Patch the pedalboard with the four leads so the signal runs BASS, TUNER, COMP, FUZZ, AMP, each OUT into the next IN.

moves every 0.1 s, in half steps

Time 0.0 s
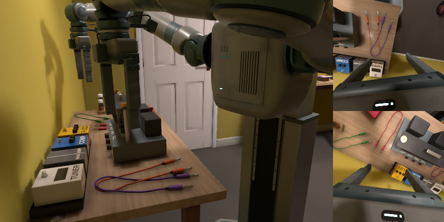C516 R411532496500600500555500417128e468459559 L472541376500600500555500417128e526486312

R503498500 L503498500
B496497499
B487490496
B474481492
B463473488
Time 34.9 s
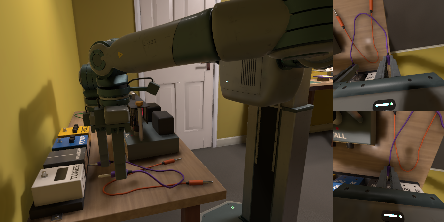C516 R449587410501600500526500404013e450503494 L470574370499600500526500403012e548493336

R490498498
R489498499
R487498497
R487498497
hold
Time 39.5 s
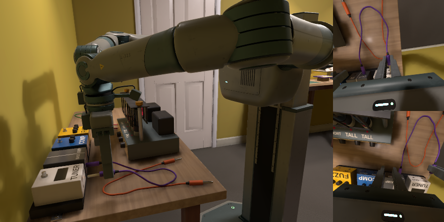C516 R442574424500600499526499404030e447495508 L459581382501600500527499404012e535498347

R505496509 L497542505e486526511
L503522500e494514505
L503506500
R501500502
hold
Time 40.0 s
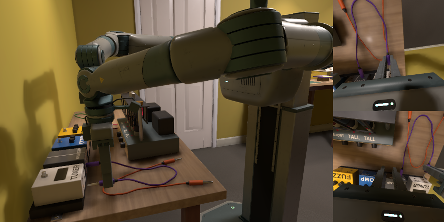C516 R442574425500600500526500404030e447494509 L458587382500600500527500404012e534501348

hold
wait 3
L497498500
L493496498
L490498498
L490498498
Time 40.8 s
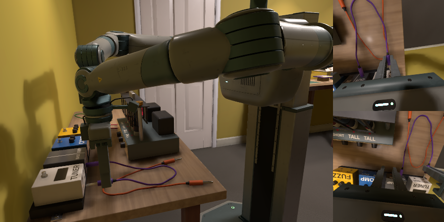C516 R442574425501600500526500404030e447494509 L457587382500600500527500404012e533501348

L489498499
L487496497
L487498497
L487498497500500503500
hold
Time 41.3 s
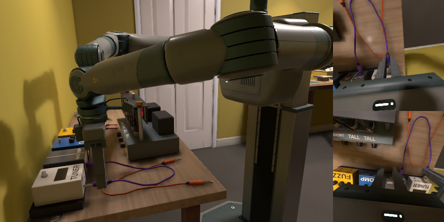C516 R442574425501600500526500404030e447494509 L454587381500600500527500404012e532502350

hold
hold
L492496499
L483496496
L476498494
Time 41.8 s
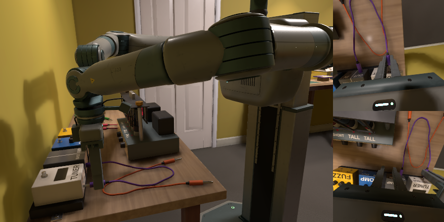C516 R442574424500600500526500404030e447494509 L452587381500600500527500404012e531502351

L474498493
L474498493
L471498493
L474498493
L478498495
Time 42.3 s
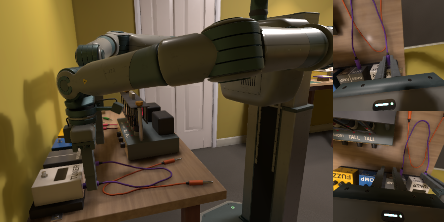C516 R443573425500600500526500404030e447495509 L449587380501600500527500404012e528504354

L479498494
hold
L489498496
L496498498
L497498500
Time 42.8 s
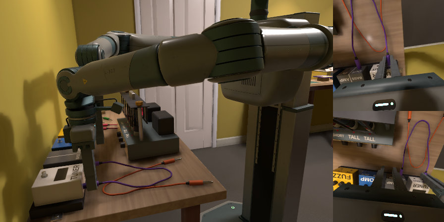C516 R442574425500600500526500404030e447495509 L449587380501600500527500404012e528504355

L497498500
hold
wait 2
L501498502500500500500
hold
hold
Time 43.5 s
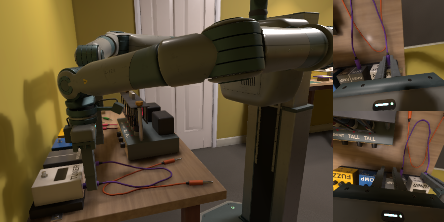C516 R442574425501600500526500404030e447495509 L449587380501600500527500404012e528504354

hold
hold
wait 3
L503498500500500500517
hold
hold
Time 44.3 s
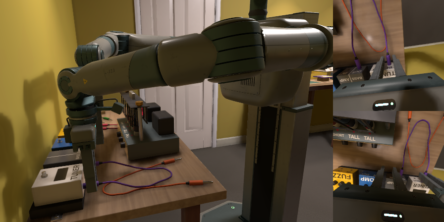C516 R442574425501600500526500404030e447494509 L449587380501600500527500404029e528503354

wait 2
L501482502
L498460501501502502503
R513498500501484502500 L507444502500516503500
R527496498500462503503 L527442504501538502505
R546494496498436501500 L549458506500564500500
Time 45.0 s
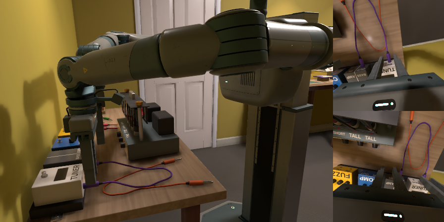C516 R444574424500600500534500406033e447494509 L450580380500600500519500402037e530500352

R559494496500418500500 L566478510500586500504e538486461
R566494495500404500500 L574494511500598500500e541494458
R569494495500398500504 L578502513500604500505e539500460
R569494495500396500500 L580504512500606500500e542502460
R571496495500398500500 L580504514499606498503
